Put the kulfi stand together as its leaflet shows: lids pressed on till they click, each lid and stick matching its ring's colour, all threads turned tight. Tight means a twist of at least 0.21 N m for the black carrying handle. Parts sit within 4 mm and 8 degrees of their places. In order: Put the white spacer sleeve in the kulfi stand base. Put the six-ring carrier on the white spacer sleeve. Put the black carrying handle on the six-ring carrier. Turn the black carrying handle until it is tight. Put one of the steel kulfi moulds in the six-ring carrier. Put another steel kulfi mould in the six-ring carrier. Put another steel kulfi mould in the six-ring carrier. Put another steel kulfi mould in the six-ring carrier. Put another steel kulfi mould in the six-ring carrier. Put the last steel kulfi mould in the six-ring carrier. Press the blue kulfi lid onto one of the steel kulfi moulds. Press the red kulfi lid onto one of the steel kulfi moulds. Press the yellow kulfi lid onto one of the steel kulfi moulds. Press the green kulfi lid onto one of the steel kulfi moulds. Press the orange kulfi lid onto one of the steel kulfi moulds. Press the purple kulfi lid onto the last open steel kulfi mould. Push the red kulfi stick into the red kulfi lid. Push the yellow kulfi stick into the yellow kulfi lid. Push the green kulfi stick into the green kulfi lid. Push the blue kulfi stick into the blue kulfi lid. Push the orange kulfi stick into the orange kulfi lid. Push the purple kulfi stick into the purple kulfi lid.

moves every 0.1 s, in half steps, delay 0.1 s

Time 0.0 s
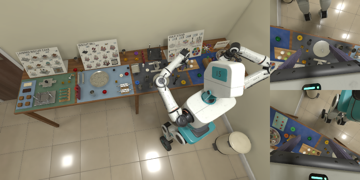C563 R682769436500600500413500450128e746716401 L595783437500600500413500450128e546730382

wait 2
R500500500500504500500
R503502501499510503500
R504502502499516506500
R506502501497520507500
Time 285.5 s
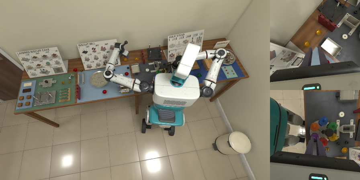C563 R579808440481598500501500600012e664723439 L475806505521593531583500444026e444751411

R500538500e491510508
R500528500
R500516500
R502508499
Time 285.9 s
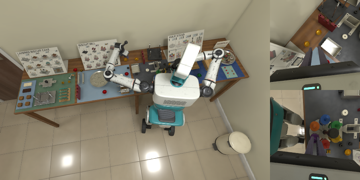C563 R579815441481598500501500600012e663725441 L475806505521593531583500444026e444751411

hold
R500504500
hold
R500500500500500500500
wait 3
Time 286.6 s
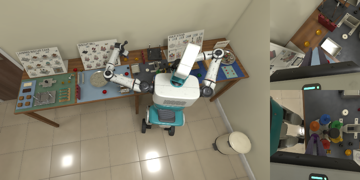C563 R579816441481598501501500600012e663725441 L475806505521593531583500444026e444751411

R500500500500500500514
hold
hold
hold
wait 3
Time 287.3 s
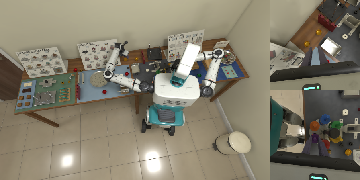C563 R579816441481598501501500600026e663725441 L475806505521593531583500444026e444751411

R500490500
R502478499
R515460502499504498500
R532446506499512498500
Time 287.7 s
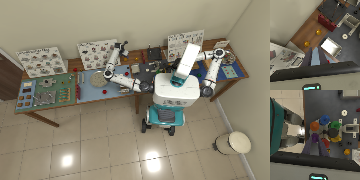C563 R581811441481598501503500600026e665723439 L475806505521593531583500444026e444751411

R566452511500524500500
R602470512500536500500
R620478515500544500500e609502418
R624480517500544500500e603510408
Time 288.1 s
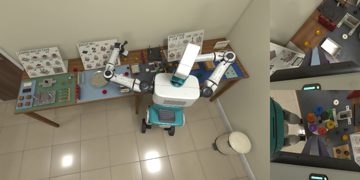C563 R597803443481598505523500597026e679721430 L475806505521593531583500444026e444751411

R624480517499544498500e594522406
R623480515499544498500e580532405
R612484513499540498500e563532411
R596486514498534497500e545530429
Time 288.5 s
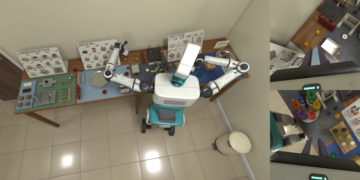C563 R624798446483598511554500584026e701726408 L475806505521593531583500444026e444751411

R570488510500526496500
R546494506501516497500
R524498504501508497500
hold
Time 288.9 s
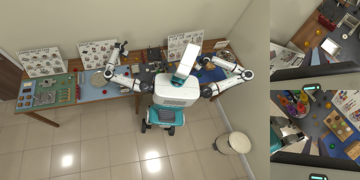C563 R637796447485598513567500574026e708732396 L475806505521593531583500444026e444751411

R501500502
hold
hold
hold
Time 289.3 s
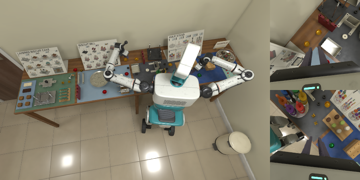C563 R637796448486598513567500574026e708732396 L475806505521593531583500444026e444751411

hold
hold
hold
hold
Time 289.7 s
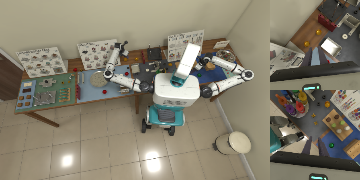C563 R637796448486598513567500574026e708732396 L475806505521593531583500444026e444751411

hold
hold
hold
hold
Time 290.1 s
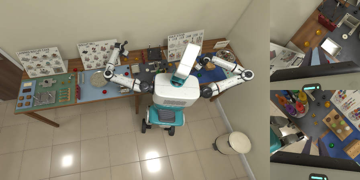C563 R637796448486598513567500574026e708732396 L475806505521593531583500444026e444751411

done
